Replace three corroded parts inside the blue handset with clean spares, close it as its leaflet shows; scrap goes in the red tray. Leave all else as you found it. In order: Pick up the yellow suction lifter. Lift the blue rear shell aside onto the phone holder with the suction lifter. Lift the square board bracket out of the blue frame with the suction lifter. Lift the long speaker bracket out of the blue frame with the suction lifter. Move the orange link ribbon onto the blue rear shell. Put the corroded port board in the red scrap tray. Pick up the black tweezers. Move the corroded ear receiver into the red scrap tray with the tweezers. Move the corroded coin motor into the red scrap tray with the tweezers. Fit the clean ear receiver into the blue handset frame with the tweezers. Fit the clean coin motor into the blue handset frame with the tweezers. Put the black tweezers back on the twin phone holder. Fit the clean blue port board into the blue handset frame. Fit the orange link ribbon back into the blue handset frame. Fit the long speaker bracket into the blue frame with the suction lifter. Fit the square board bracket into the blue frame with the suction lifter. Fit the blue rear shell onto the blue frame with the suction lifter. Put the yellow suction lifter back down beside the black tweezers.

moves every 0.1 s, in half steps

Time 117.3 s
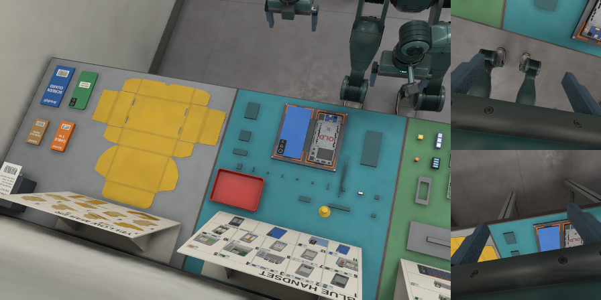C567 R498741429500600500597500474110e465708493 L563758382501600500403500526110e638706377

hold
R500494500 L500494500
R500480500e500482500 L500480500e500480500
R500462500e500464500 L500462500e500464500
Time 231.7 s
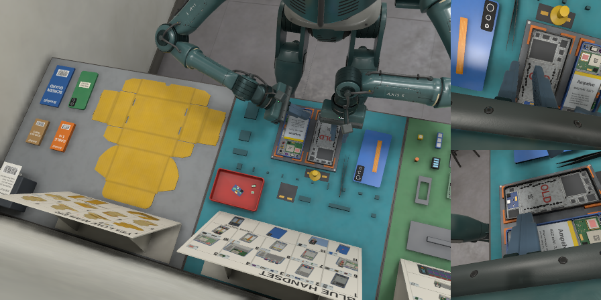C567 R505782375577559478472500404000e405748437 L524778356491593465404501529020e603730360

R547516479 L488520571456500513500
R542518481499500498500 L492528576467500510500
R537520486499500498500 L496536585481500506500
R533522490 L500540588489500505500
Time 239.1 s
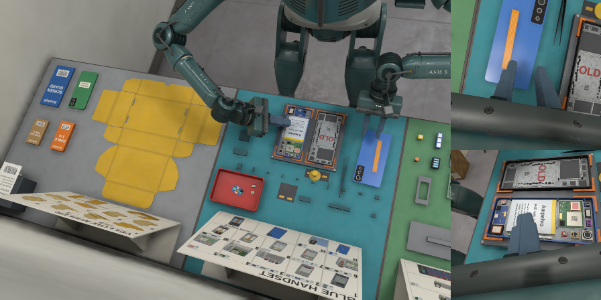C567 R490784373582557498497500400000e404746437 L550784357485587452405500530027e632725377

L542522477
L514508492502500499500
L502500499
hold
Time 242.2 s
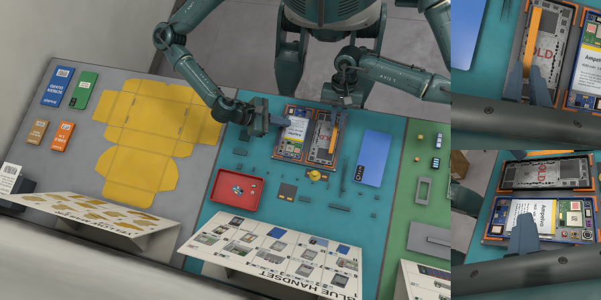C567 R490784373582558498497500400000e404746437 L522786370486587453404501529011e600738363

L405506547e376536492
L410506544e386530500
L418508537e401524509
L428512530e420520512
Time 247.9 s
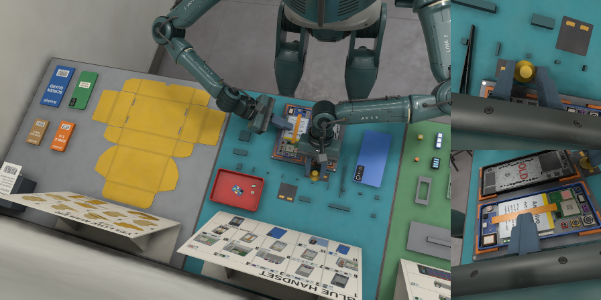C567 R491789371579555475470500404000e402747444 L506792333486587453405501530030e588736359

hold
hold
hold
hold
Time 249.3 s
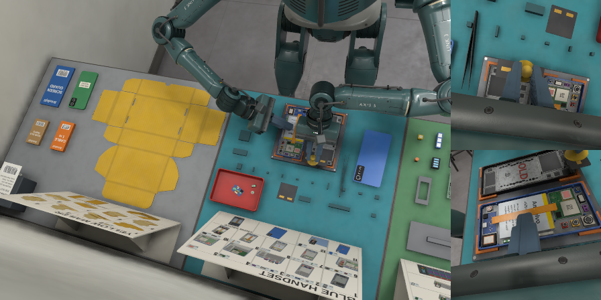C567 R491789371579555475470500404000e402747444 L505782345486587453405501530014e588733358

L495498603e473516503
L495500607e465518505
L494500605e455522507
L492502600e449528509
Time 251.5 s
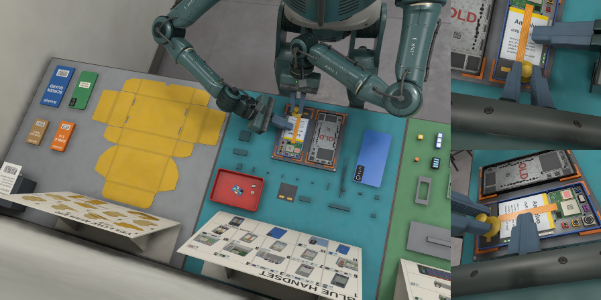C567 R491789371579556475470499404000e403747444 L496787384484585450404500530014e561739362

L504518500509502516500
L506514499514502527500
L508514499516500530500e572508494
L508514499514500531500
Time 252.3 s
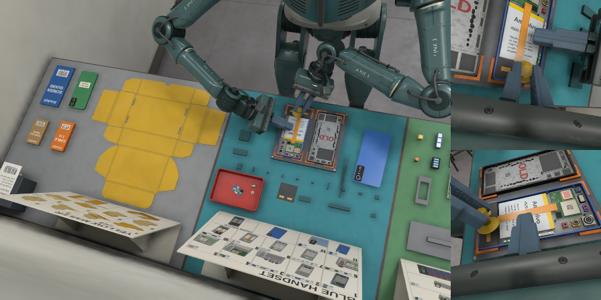C567 R491789371579555475470500404000e402747444 L498787384455580459411464528014e583741361

hold
L502500499
L502482499
L502472499
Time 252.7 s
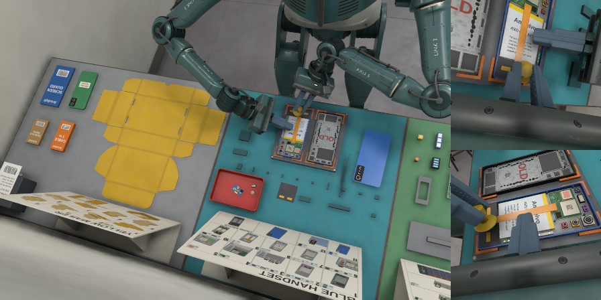C567 R491789371579555475470500404000e402747444 L498784384456581461411465528014e583740360

L499480498
Le496492495
hold
hold
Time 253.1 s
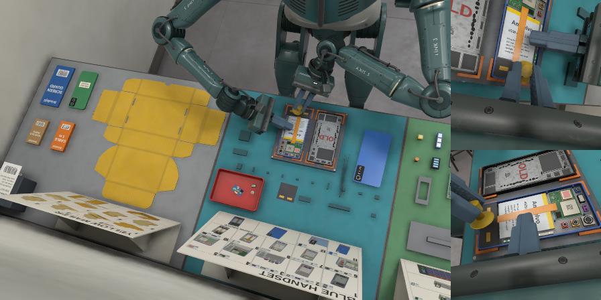C567 R491789371579556475470500404000e402747444 L498783384456581461411465528014e582739359

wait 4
L498502496
hold
hold
hold
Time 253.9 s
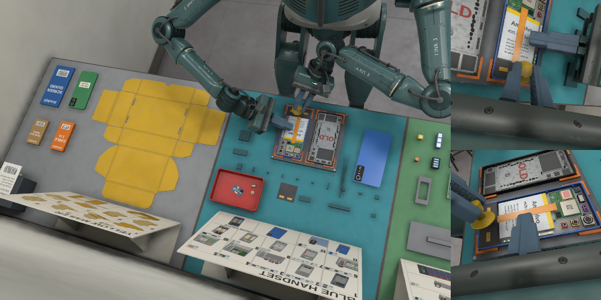C567 R491789371579556475470500404000e402747444 L498783383456581460411465528014e582739359

L517492488499504498500
L535486476498508495500
L534486459495516489500
L520492447493524484500e540442487
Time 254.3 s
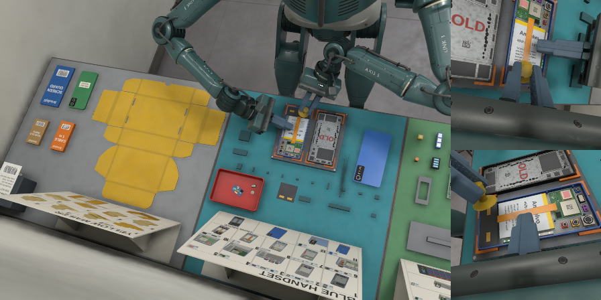C567 R491789371579556475470500404000e402747444 L503781379457581462411469534014e589734358

L505496432488534477500
L495500425486540473500
L488502420487542475500
L482502416488542477500
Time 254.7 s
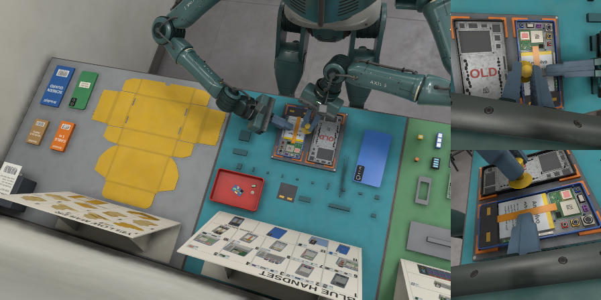C567 R491789371579556475470500404000e402747444 L503780364461585465420488559014e593721355

L474502413489538481500e491456491
L467502412493534485500e479464492
L462504410496530491500e471474493
L455506408496526495500e469486494
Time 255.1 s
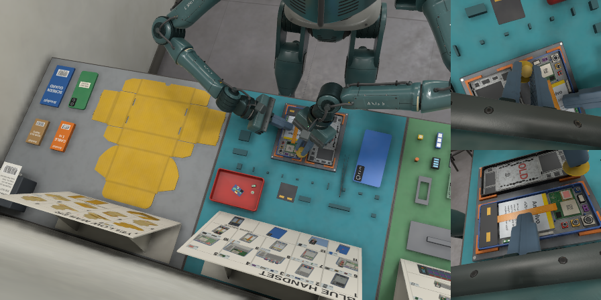C567 R491789371579555475470500404000e402747444 L496781346462588470437499577014e589714354

L450508406497524497500e458492495
L449512409499522498500
L454522417500520500500
L462532434498516501500
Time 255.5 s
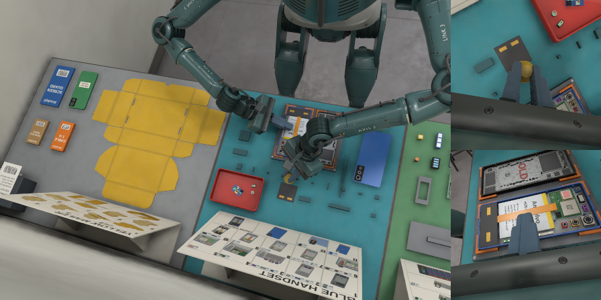C567 R491789371579555475470500404000e402747444 L486783327459588476450500586014e580714353

L478524461498510501500
L492512486
hold
hold
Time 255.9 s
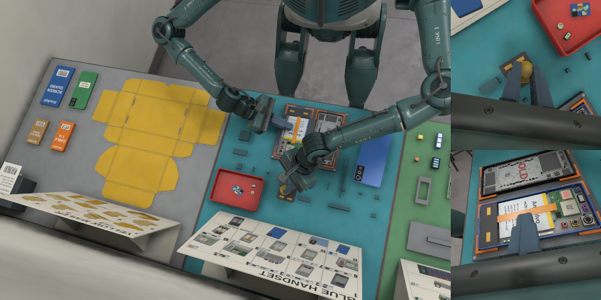C567 R491789371579556475470500404000e402747444 L483786322457587477454501589014e576717353

hold
hold
L501504502
hold
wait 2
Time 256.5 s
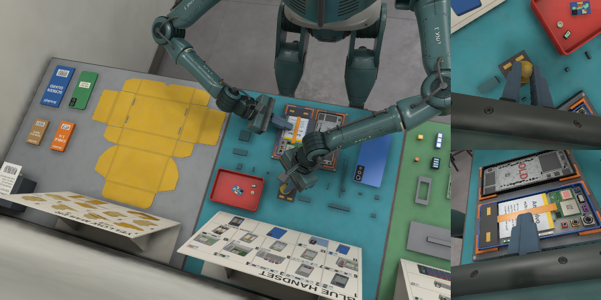C567 R491789371579555475470500404000e402747444 L483787323457587477454501589014e577717353

L500516500501502506500
L500530500500506511500
L502536499
L501526497500502504500
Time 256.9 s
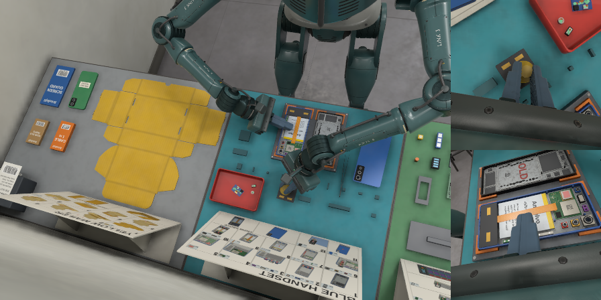C567 R491789371579556475470500404000e402747444 L484791323452585478456498590014e578721354

L500514500
L500506500
L500496500
L501484502e498482496
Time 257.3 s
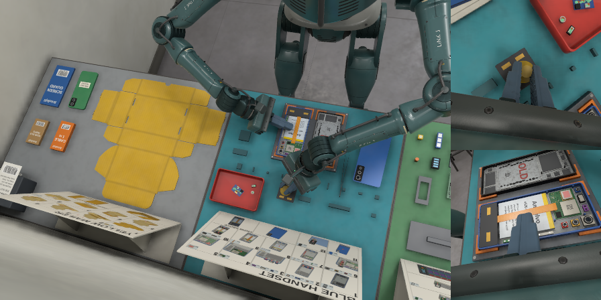C567 R491789371579555475470500404000e402747444 L483792323452585478456498590014e579722354

L501464506
L504454518
L507462541
L512474561
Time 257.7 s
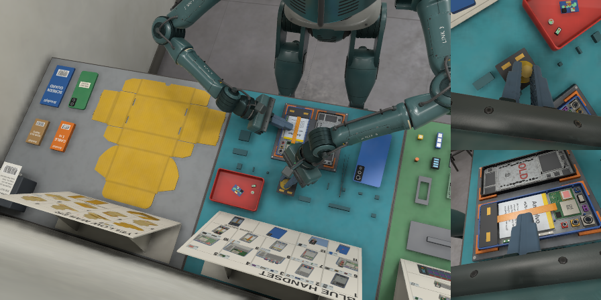C567 R491789371579555475470500404000e402747444 L484784327452585478456498590014e582716353

L513490579502498499500
L518498590500496500500e521498502
L518504595e516500502
L518504589500498500500
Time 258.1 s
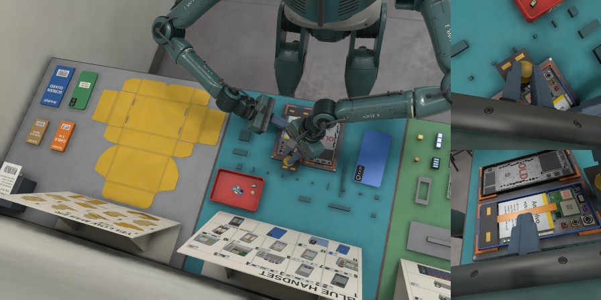C567 R491789371579555475470500404000e402747444 L488782346452585477454498589014e587715354

L513516569502498499500
L506524543
L503520521
hold
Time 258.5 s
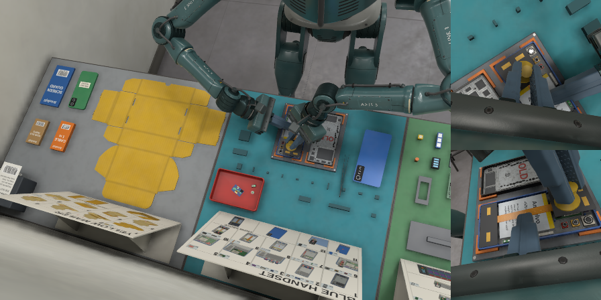C567 R491789371579555475470500404000e402747444 L490786356452585477453498588014e587719354

L499502498
L499502498
hold
hold
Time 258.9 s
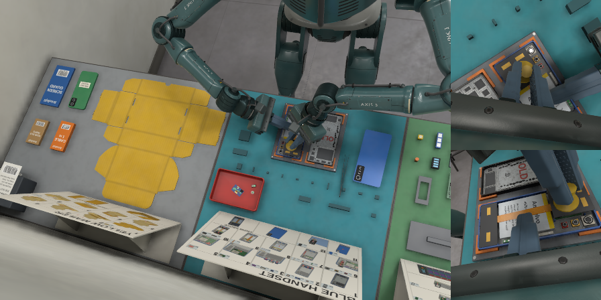C567 R491789371579555475470500404000e402747444 L490786356452585477454498589014e587719354

L499508498
L499514498500498500500
L500522500
L500526500
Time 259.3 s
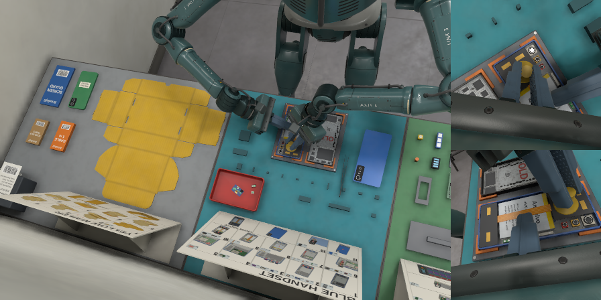C567 R491789371579556475470500404000e402747444 L490787356452584476453499588014e587721354

L503526501
L503524501504500498500
L504522498514500502500
L504518498527500507500
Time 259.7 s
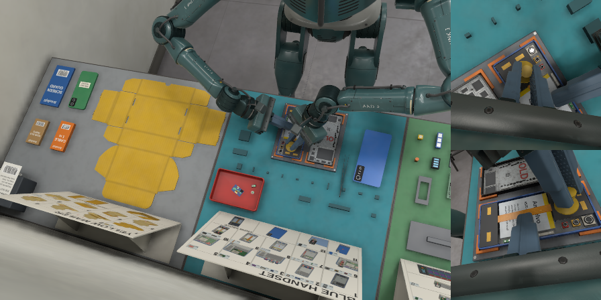C567 R491789371579556475470499404000e402747444 L490787356449584479453493588014e588721355

L505516498534500511500
L505516496534500513500
L505516496535500515500e527502506
L506516495533500514500
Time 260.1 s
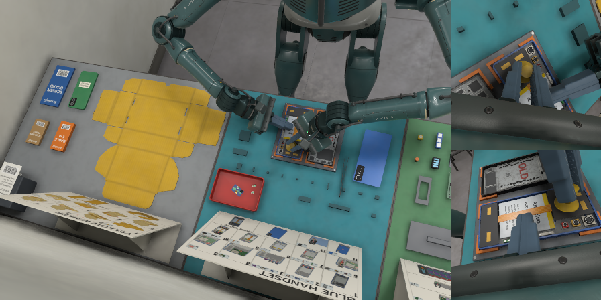C567 R491789371579556475470500404000e402747444 L490787355440580499456468584014e595721356

L505514496520500506500
L503514497509498500500
L502514499
L502510499
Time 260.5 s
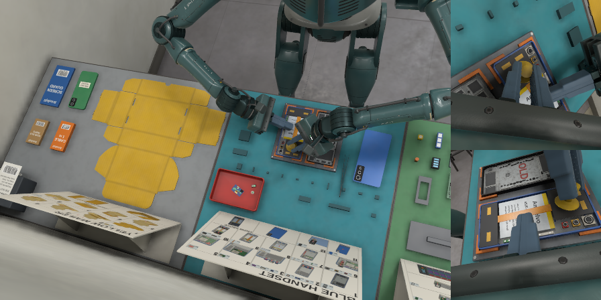C567 R491789371579556475470500404000e402747444 L491787355437578503457462582014e596721356

L502494499
L502476499
L499474498
hold
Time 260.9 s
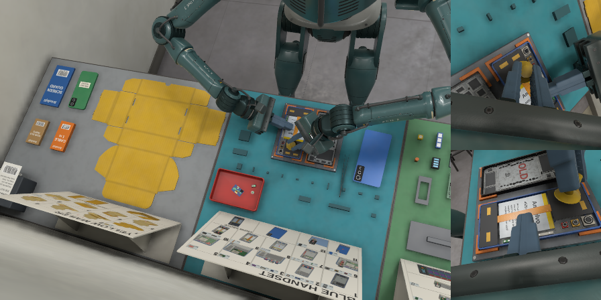C567 R491789371579555475470500404000e402747444 L491783355438579503456462581014e597719356

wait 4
L499500498
hold
L498500496
hold
hold
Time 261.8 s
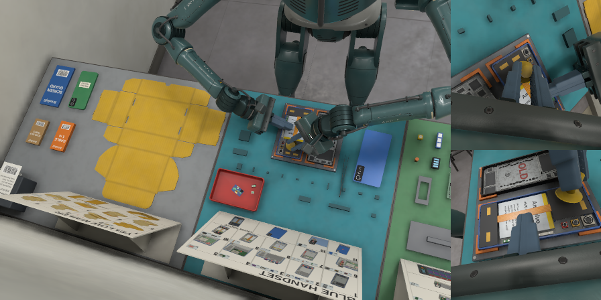C567 R491789371579556475470500404000e402747444 L491783354438579503456462581014e597719356

R498502501 L527492492497500499500
R498488501 L556482488494500496500
R490480498 L584484482489500494500e573468520
R479482498 L596494484486502493500
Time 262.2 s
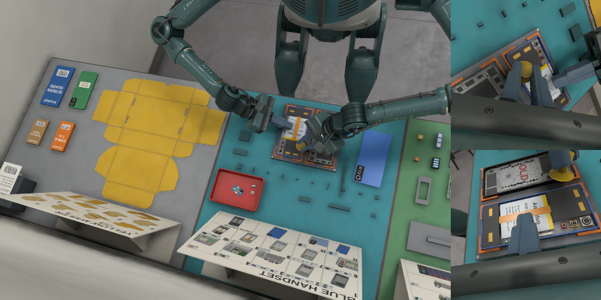C567 R490787371579557476471501404000e402745443 L501780352440580500455467583014e606716358

R471486500 L604500482483502492500
R471488500 L606502481483500490500
R471488500 L606502481482500488500
R471490500 L608504482482500488500
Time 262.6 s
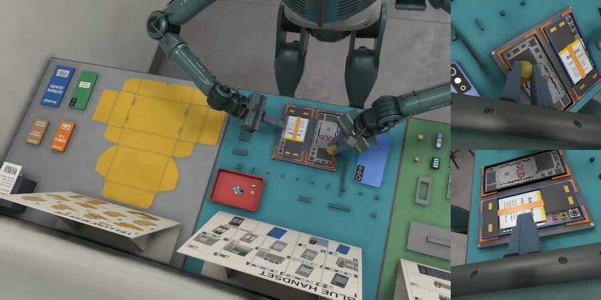C567 R484784371578557476471500404000e399742446 L523780348445583489454481587014e623712367

R474492501 L606504481483500490500e570484559
R478492501 L604506482484500489500
R482494499 L591518483485500491500
R489496500 L573530487488500492500
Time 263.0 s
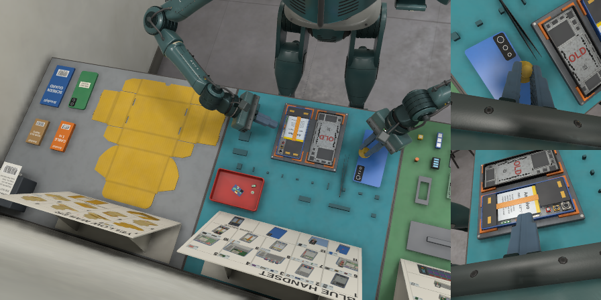C567 R480782371578557476471500404000e398740448 L543782345451585480453494588014e637710380

L542524492
L516510497
hold
hold
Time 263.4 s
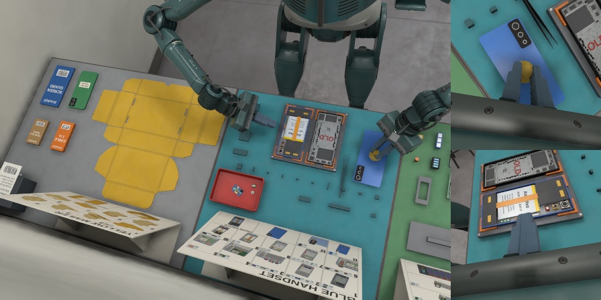C567 R479781371579557476471501404000e398740448 L549785344452585477453497588014e640711383

L496514500500504500500
L491528500499508503500
L491532500499508503500
L496526500
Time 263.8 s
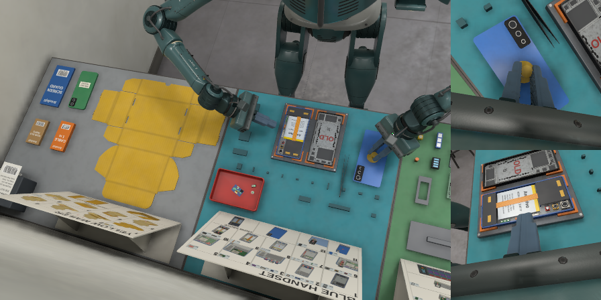C567 R479782371578557476471501404000e398740448 L548789344450584479457497590014e639712381

L500514500
L501506502
L503496501
L501482502
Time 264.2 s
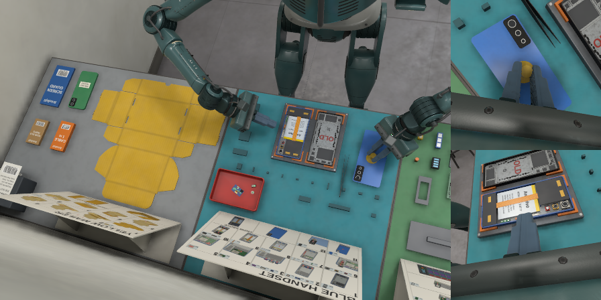C567 R479782371579557476471500404000e398740448 L548790344450584479457498590014e638713381

L489464505
L474458511
L448468521e474494470
L424482532500498500500e454502451
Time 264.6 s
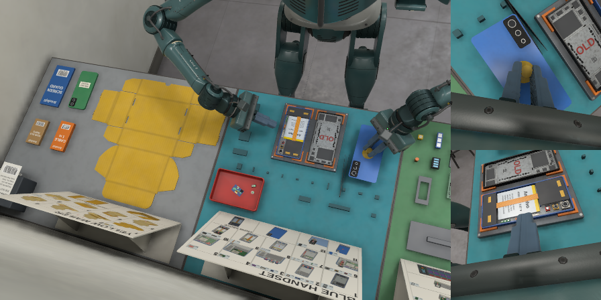C567 R479782371579557476471500404000e398740448 L542783346450584479457497590014e637711379

L410494540e438512440
L405498542500498500500e428520438
L403500543501498502500e419524440
L403500543501498502500e409526444
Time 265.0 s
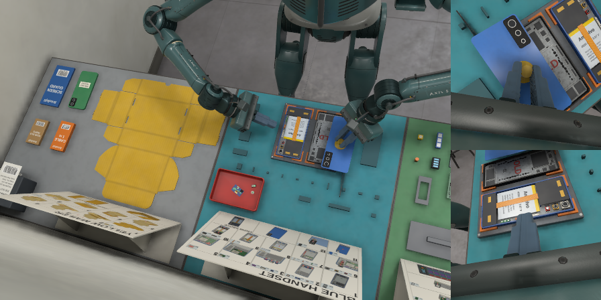C567 R479782371579557476471501404000e398740448 L526782353451584478456498590014e622715367

L403500543500498500500e400526448
L402500541500496500500e399530455
L402498541e394528464
L410502540e396522474
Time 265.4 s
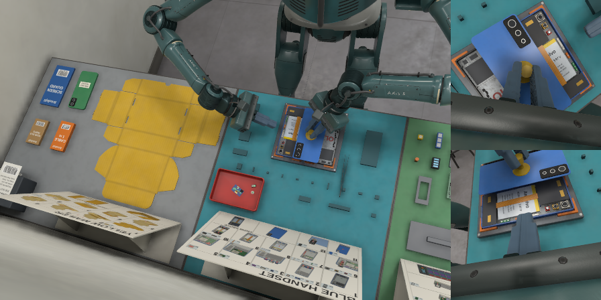C567 R479782371578557476471500404000e398740448 L503782363452584477454498589014e601720357

L432512530
L457522521
L480518509500498500500
L495508502
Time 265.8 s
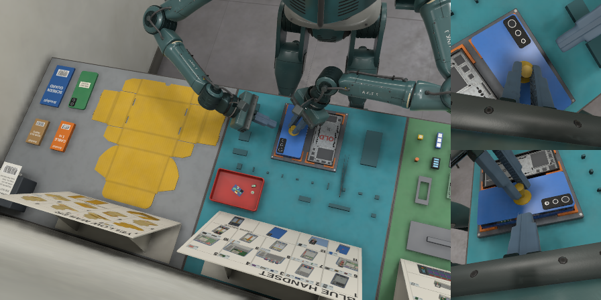C567 R479782371578557476471501404000e398740448 L492785368452584477453498588014e588725355

hold
hold
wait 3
L501498502
hold
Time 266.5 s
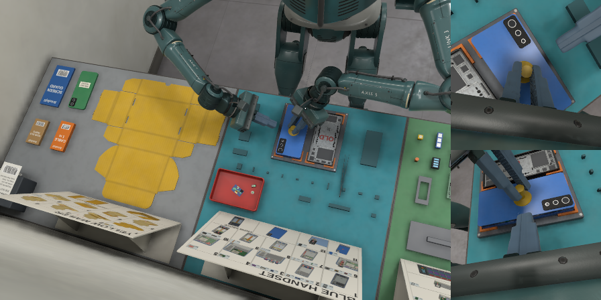C567 R479782371579557476471501404000e398740448 L492785368452584477453498588014e588725355

hold
hold
R504504485 L501506497
R508506470 L501514497
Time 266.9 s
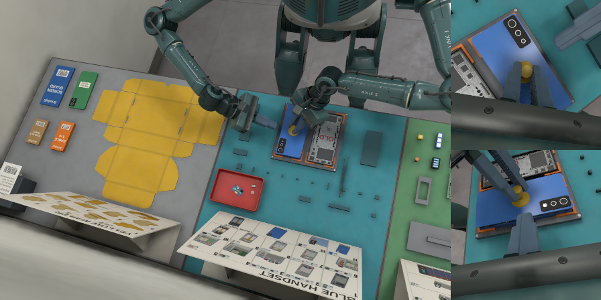C567 R480782369579557476471500404000e398740447 L493786368452584477453498588014e588725355

R514508463 L501520497
R512508464 L500522500
R512510464 L503528501
R510510463 L503536503
